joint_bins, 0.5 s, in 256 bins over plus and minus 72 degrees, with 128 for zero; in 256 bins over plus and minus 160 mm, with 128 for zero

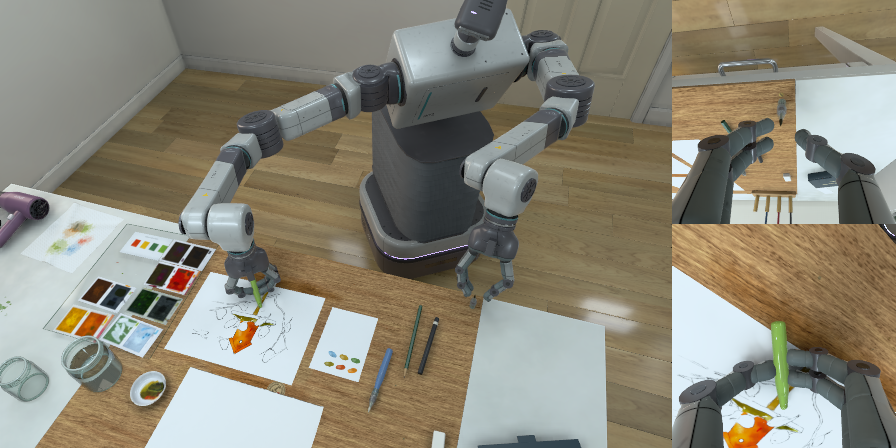R joints 115 77 -73 59 -98 100 65, 643 -672 0, 0 0 -100, -11 99 0, 8, tips 0 -15 129, 12 10 130, -12 10 130. L joints 130 -16 -90 46 90 -71 -67, 821 -217 65, 32 -28 -90, 66 75 0, 22, tips 0 21 145, 12 -19 147, -12 -19 147. Torso joints 17. Camera 1287 -560 873, -67 10 -74, 23 97 -8

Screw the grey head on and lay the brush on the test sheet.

128 128 128 128 128 128 128 0 128 129 128 128 128 128 128 127 128 123 132 126 136 124 132 133 6 128 122 128 128 134 128 128 134 128 128
